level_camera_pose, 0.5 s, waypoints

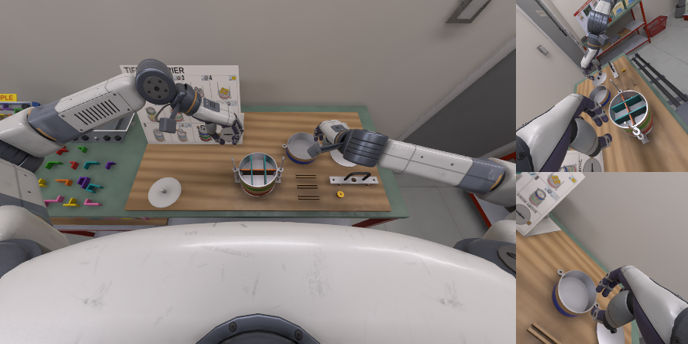R 216 487 357, 5 98 19, -13 -18 97, 28, tips 15 25 124, 24 69 125, 6 68 125, -10 40 66, -22 39 60. L -90 417 319, 6 100 -3, -99 6 -16, 21, tips 15 -29 124, 23 -64 125, 6 -65 125, -10 -41 63, -21 -39 58. Base. Head 0 63. Camera 648, 0 89 45, 100 0 0
R554622339505598519487482597028t500500500i500500500m500500500r500500500l500500500 L478604330506600497401506484021t500500500i500500500m500500500r500500500l500500500 B500500500 E500500

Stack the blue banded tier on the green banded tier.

R543642339509593535539465585028 L432603338500600500430500429021m500499500r500501502l500500501
